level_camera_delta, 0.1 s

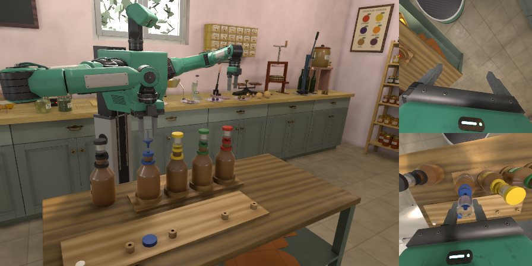R -176 297 913, 0 100 0, 85 0 53, 36. L 206 197 1582, 0 100 0, 41 0 91, 110. Base. Camera 578, 1 30 95, 100 -4 0

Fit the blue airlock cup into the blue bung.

R501506500500500500490 L500500500 B500500500
